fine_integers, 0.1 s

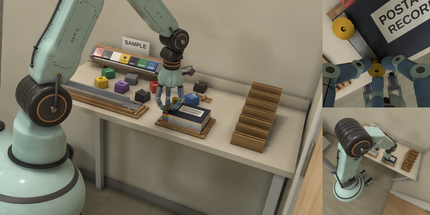R 399 -64 71, 1 0 -100, -68 -73 0, 19, tips 0 -16 146, 16 8 146, -14 11 146. Base. Camera -449 -803 698, 64 59 -49, 70 -71 7
39935,-6396,7107,-29203,11569,-95,1862,0,-1645,14551,1565,802,14588,-1410,1103,14619,0,0,0

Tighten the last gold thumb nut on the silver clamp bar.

39885,-6313,7184,-29023,12016,-94,400,0,-347,13920,-824,574,13389,250,-544,13419,-4,4,2
